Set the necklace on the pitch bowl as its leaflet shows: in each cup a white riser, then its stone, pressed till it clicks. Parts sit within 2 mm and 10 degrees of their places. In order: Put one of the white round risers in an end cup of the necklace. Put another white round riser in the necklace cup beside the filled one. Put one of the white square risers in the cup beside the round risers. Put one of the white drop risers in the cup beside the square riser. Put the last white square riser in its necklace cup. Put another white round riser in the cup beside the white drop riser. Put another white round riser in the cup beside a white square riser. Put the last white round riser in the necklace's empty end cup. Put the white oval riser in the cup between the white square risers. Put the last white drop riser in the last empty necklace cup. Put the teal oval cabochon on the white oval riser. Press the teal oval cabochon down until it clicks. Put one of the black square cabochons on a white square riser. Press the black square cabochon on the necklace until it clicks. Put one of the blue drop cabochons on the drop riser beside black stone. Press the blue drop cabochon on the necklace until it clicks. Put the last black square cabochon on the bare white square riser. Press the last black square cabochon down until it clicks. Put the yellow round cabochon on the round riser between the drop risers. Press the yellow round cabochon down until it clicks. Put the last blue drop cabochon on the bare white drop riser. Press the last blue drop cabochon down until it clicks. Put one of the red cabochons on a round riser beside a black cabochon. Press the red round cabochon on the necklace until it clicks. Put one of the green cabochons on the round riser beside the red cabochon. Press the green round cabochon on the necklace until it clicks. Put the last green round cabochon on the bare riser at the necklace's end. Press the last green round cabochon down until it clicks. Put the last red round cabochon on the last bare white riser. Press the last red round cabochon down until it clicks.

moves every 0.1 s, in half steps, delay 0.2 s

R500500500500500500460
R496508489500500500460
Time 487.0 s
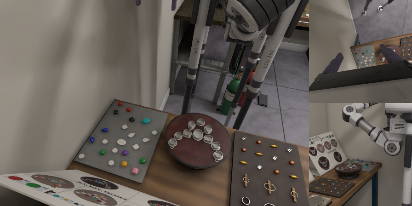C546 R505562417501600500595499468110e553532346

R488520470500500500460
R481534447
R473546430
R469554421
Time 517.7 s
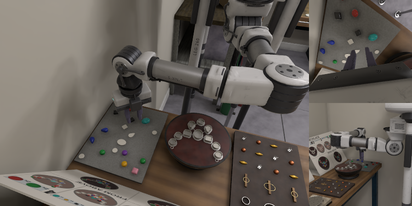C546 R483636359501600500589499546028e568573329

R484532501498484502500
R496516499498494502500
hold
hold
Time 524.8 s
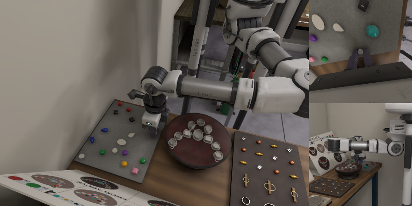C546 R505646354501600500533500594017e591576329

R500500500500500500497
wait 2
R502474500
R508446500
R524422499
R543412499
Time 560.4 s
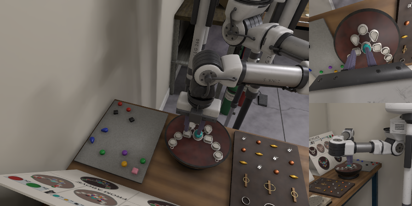C546 R534627342501600500595499467028e623572339

R462484522
R438488535e433496471
R420496545500502500500
R410502549498516502500
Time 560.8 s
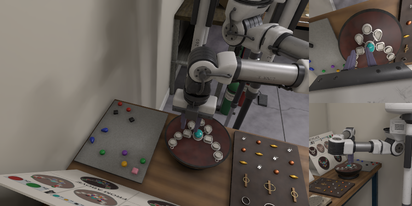C546 R529625345501600500595499467028e615570335

R410504549496532503500
R412506549496542503500
R412510549495548503500
R410512549495550505500
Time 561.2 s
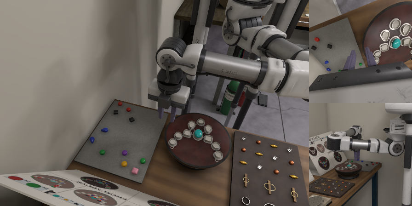C546 R510626355500600498588499453028e593569330

R412514549495552505500
R414520547495552507500
R414524547497550507500
R414530547497550507500
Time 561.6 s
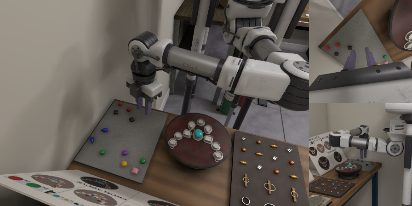C546 R489629366495600495561499421028e572571329

R420536545497550507500
R432542539497548507500
R449546529499542506500
R471540516499530504500e480534504
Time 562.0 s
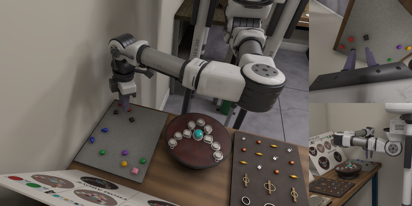C546 R473635375491599496533499405028e555575332

R487530505501516504500e494526501
R496516501500506502500
hold
hold
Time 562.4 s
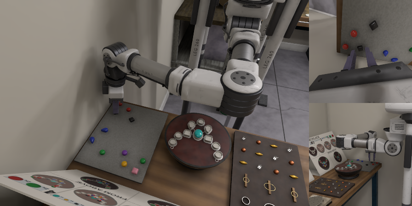C546 R467643378487599498514500401028e552580333

hold
R500512500
R500524500500500500485
R500520502
